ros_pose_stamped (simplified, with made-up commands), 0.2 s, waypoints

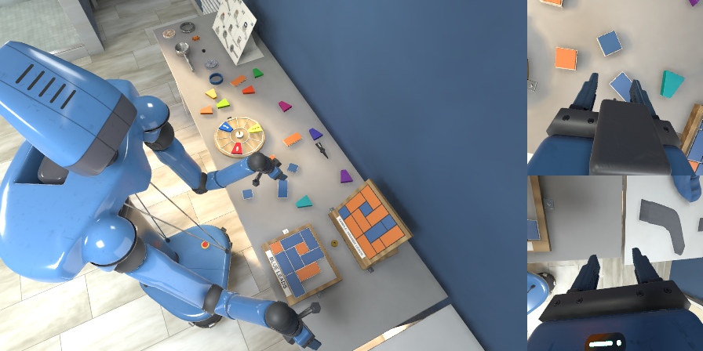R 635 -388 1008, 47 -15 -87, 57 -70 43, 59. L 521 295 907, 41 31 -86, 61 -79 0, 59. Base. Camera 514 -481 2178, -4 51 -86, 100 5 -2
right_pose: {position: {x: 0.6345, y: -0.3879, z: 1.0083}, orientation: {x: 0.900, y: 0.353, z: 0.200, w: 0.159}}
right_gripper: {position: 0.0593}
left_pose: {position: {x: 0.5215, y: 0.2950, z: 0.9067}, orientation: {x: -0.912, y: -0.313, z: -0.252, w: 0.084}}
left_gripper: {position: 0.0593}
base: {forward: 0.0000, left: 0.0000, turn_left: 0.000}

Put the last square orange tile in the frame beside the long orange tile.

right_pose: {position: {x: 0.6347, y: -0.3880, z: 1.0082}, orientation: {x: 0.900, y: 0.353, z: 0.200, w: 0.160}}
left_pose: {position: {x: 0.5062, y: 0.3440, z: 0.9063}, orientation: {x: -0.907, y: -0.324, z: -0.252, w: 0.091}}
base: {forward: 0.0000, left: -0.0002, turn_left: 0.000}
